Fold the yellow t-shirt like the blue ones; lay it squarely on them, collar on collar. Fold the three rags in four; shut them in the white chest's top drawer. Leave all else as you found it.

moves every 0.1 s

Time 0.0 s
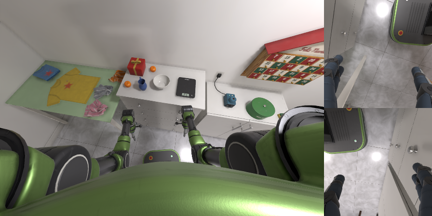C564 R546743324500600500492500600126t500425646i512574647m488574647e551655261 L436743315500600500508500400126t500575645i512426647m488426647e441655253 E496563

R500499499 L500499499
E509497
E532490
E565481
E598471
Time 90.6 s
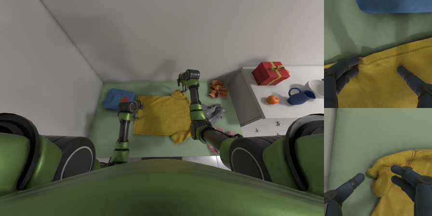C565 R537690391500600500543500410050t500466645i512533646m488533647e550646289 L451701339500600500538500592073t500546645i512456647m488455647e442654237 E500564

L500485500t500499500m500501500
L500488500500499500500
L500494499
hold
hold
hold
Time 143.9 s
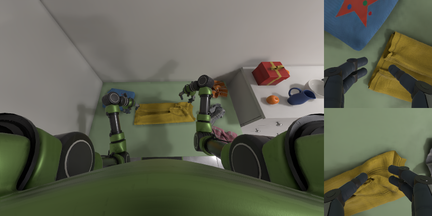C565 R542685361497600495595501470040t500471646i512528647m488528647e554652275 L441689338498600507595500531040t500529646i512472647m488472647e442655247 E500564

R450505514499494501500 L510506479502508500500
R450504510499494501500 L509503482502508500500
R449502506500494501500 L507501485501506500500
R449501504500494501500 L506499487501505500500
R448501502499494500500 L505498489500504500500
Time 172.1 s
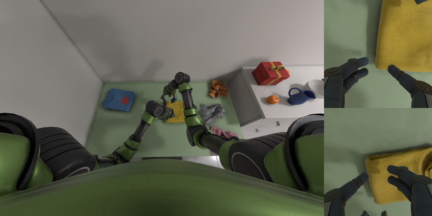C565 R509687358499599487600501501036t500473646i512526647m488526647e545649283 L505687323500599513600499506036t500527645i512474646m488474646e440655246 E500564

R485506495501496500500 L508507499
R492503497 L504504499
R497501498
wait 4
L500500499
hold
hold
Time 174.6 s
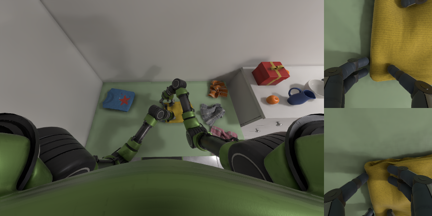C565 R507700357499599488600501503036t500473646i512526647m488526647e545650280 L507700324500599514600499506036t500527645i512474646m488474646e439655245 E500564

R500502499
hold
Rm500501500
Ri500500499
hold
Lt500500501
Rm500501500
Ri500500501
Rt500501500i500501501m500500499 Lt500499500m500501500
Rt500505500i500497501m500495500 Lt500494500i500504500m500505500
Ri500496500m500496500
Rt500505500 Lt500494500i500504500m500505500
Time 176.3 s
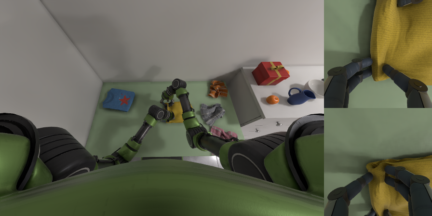C565 R507700357500599488600501503021t500482646i512521646m488519646e545650280 L507700324500599514600499506017t500517646i512481646m488483647e439655245 E500564

Rt500506499i500495500m500496500 Lt500494500i500504500m500505500
Rt500506499i500495500m500495500 Lt500494500i500505500m500506500
Rt500506500i500495500m500495500 Lt500494500i500505500m500506500
Rt500505500i500495500m500495500 Lt500493499i500505500m500507499
Rt500505500i500494500m500494500 Lt500498499i500506500m500507499
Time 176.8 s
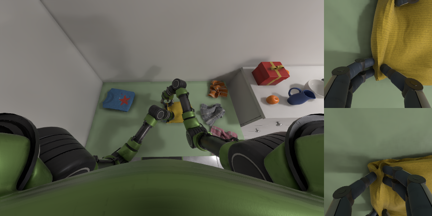C564 R507700357499599488600501503009t500489646i512516647m488515647e545650280 L507700324500599514600499506008t500512647i512486647m488488648e439655245 E500564

Rt500506500i500494500m500494500 Li500506500m500508499
Rt500506499i500493499m500493499 Li500507499m500508499
Rt500501499i500497499m500492499 Li500507499m500508499
Rt500507497i500493498m500493498 Li500507499m500509498
Rt500515493i500487495m500488495 Li500507499m500504498
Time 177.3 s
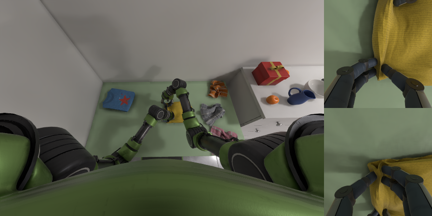C564 R507700357500599488600501503007t500490647i512515648m488512648e545650281 L507700324500599514600499506005t500514647i512491648m488492649e439655245 E500564

Rt500523488i500482492m500483491 Li500507499
Rt500524487i500481492m500481491 Lm500505498
Lt500489495i500509496m500512495
Ri500481492 Lt500481491i500514492m500518492
Lt500476488i500518490m500521490
hold
hold
Lm500520490
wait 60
R500498499 L500497499
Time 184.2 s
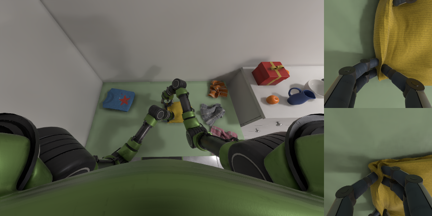C564 R507700357499599488600501503003t500493646i512513647m488511647e545650280 L507700324500599514600499506002t500513646i512494647m488494648e439655245 E500564

R500494499 L500493499501501500500
R499489499499500501500t500522488 L501488499501501499500
R499484500 L501483499
R499479500499500502500 L500479499501500499500
R499476499 L500476499502500498500
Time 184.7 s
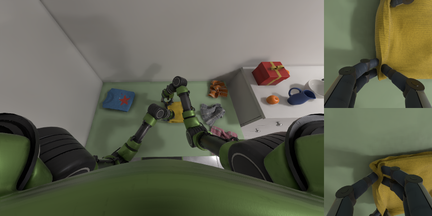C565 R507695357498599487600502503003t500493646i512513647m488511647e545649281 L507694324501599515600498505002t500513646i512494647m488494648e439655245 E500564

R499474499499500501500 L500474499
R498474500499500501500 L500474499
R497473501 L499473500501500500500
R497474501500500502500 L498474501
R497473501 L497473501
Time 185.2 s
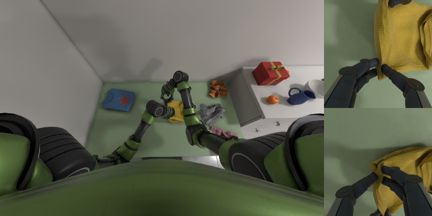C565 R506682357496599486600504503003t500493646i512513647m488511647e544648283 L507682324503598517600496505002t500513646i512494647m488494648e440655246 E500564

R497474502 L496473502500500499500
R496473503500500501500 L495473502
R495474503 L495474503
R495474503500501501500 L494475504
R495475503500501501500 L494476504
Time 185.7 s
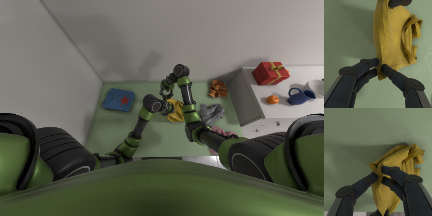C565 R504671359495599486600506503003t500493646i512513647m488511647e543647287 L504670326504598517600495505002t500513646i512494647m488494648e443655250 E500564

R494476504 L493477504501500500500
R493477504 L493477504
R492478505501501500500 L492478504
R491478506501502500500 L491478505
R490479506501502500500 L489478507
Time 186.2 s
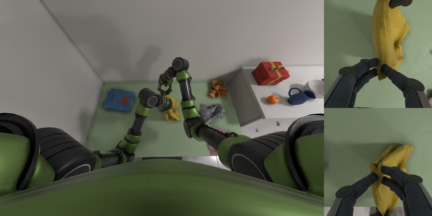C565 R501661361494599487600506501003t500493646i512513647m488511647e541644292 L501660328504598518600495505002t500513646i512494647m488494648e445655255 E500564

R489479507501502499500 L488479507501501499500
R488479508 L486480508
R487479509501502499500 L485480508
R486480509 L484481510
R486481510501502500500 L484481510501500500500
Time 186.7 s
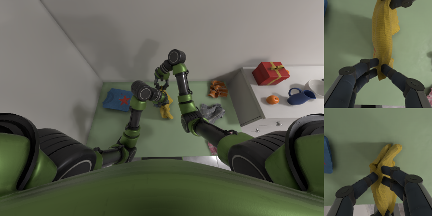C565 R495652365495599488600505498003t500493646i512513647m488511647e538640299 L494652333505598519600494504002t500513646i512494647m488494648e447654261 E500564

R486483510501502500500 L484483510
R488485509 L485485509
R490489506501501499500 L488489506
R492492504 L492492504
L496495502
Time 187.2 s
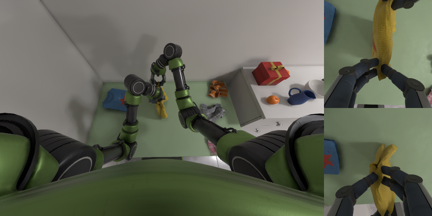C565 R490647369496599489600504497002t500493646i512513647m488511647e534636303 L489646336505598520600494504002t500513646i512494647m488494648e448653266 E500564

hold
L500499499
R501499499
hold
hold
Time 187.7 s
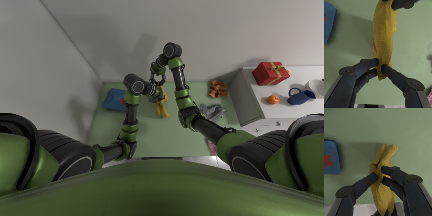C565 R490646369496599489600504497002t500493646i512513647m488511647e534635304 L488646336505598520600494504002t500513646i512494647m488494648e448653267 E500564

hold
hold
hold
R500499499
R500495499e500495500 L500495499e500495500
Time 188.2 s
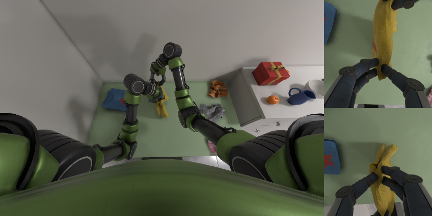C565 R490646369496599489600504497002t500493646i512513647m488511647e534635304 L488646336505598520600494504002t500513646i512494647m488494648e448653267 E500564

R500487499e500487500 L500487499e500488500
R500477499e500479501 L500477499e500479501
R500470499e500474502 L501470499e501475503
R500468499e499472503 L501468498e501473505
R501470499e500473502 L501470499e501474503
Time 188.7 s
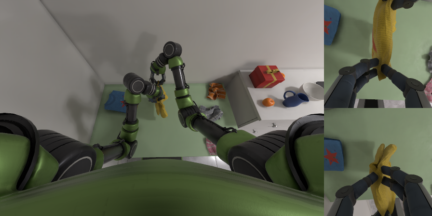C565 R490645369495599489600504497002t500493646i512513647m488511647e534636304 L489644336505598520600494504002t500513646i512494647m488494648e449654268 E500564

R501472499e500474501 L500472499e500474502
R501474499e500474500 L500475499e499475500
R500479499e501476498 L500479499e498476496
R500487499e501483498 Le498482494
hold
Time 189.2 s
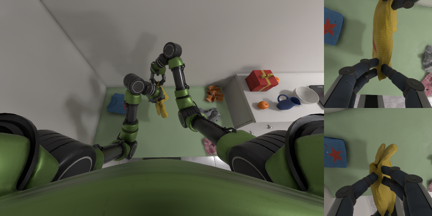C565 R490646369495599489600504497002t500493646i512513647m488511647e534636304 L488646336505598520600494504002t500513646i512494647m488494648e448654267 E500564

L500499498500500499500
hold
hold
hold
hold
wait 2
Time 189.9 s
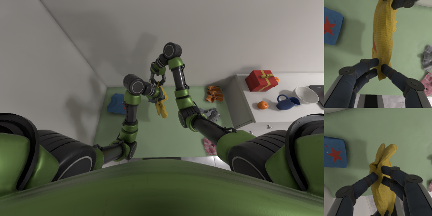C565 R490646369496599489600504497002t500493646i512513647m488511647e534635304 L488646336506598520600493504002t500513646i512494647m488494648e448653266 E500564

hold
hold
B500502500
B500511500
B500526500
B500540500
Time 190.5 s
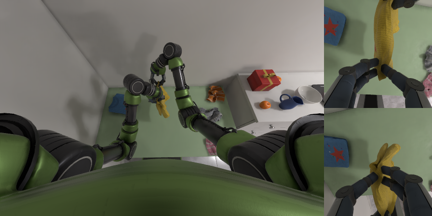C565 R489646369495599489600505497002t500493646i512513647m488511647e531635304 L487646336505598520600494504002t500513646i512494647m488494648e445653266 E500564

L492499499 B500548500
B500548500
B500542500
B500530500
B500514500
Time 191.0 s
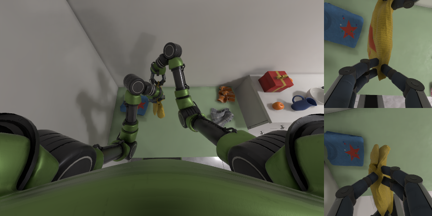C565 R492646369496599489600503497002t500493646i512513647m488511647e538635304 L490646336507598520600492504002t500513646i512494647m488494648e452653266 E500564

hold
hold
hold
hold
hold
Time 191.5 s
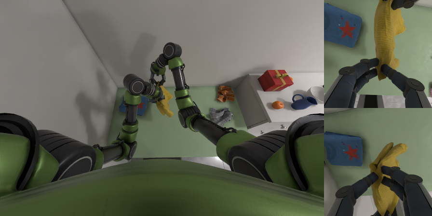C565 R489646369495599489600504497002t500493646i512513647m488511647e533635304 L488646336506598520600493504002t500513646i512494647m488494648e447653266 E500564

hold
hold
hold
hold
hold
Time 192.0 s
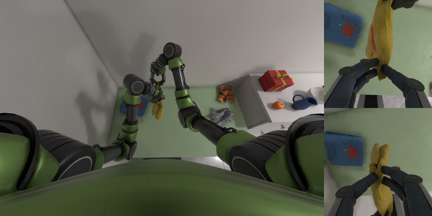C565 R490646369495599489600504497002t500493646i512513647m488511647e534635304 L488646336506598520600493504002t500513646i512494647m488494648e448653266 E500564

hold
hold
hold
hold
hold
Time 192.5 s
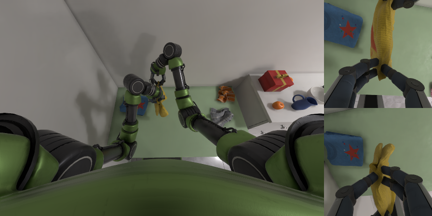C565 R490646369496599489600504497002t500493646i512513647m488511647e534635304 L489646336506598520600493504002t500513646i512494647m488494648e448653266 E500564

hold
hold
hold
hold
hold
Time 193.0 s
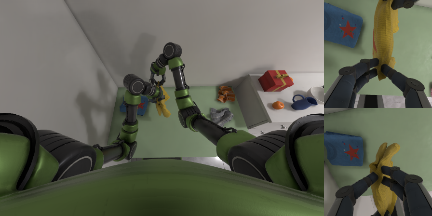C565 R490646369496599489600504497002t500493646i512513647m488511647e534635304 L489646336506598520600493504002t500513646i512494647m488494648e448653266 E500564

hold
hold
hold
hold
hold
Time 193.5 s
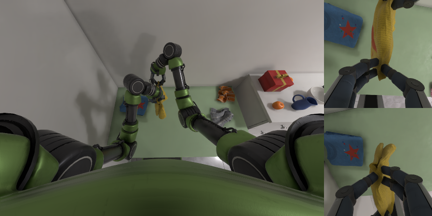C565 R490646369496599489600504497002t500493646i512513647m488511647e534635304 L489646336506598520600493504002t500513646i512494647m488494648e448653266 E500564

hold
hold
hold
hold
hold
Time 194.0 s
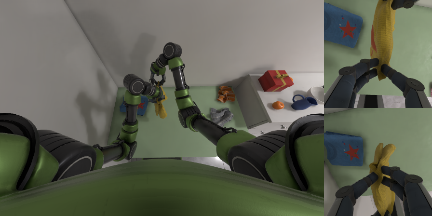C565 R490646369496599489600504497002t500493646i512513647m488511647e534635304 L489646336506598520600493504002t500513646i512494647m488494648e448653266 E500564

hold
hold
hold
hold
hold
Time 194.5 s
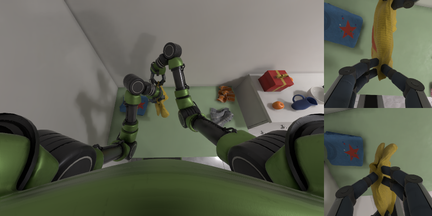C565 R490646369496599489600504497002t500493646i512513647m488511647e534635304 L489646336506598520600493504002t500513646i512494647m488494648e448653266 E500564

hold
hold
hold
hold
hold
